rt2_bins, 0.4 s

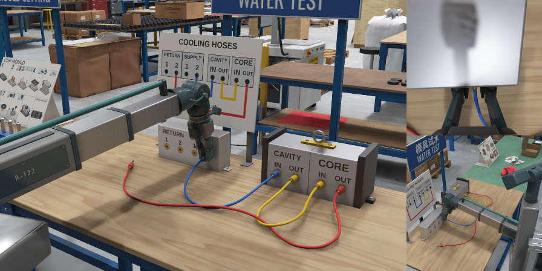R 352 775 61, 7 23 -97, 96 -27 0, 17. Base. Camera 812 -577 610, -31 90 -32, 95 32 -1

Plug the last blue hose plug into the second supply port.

0 128 128 128 128 129 128 171 128 128 128
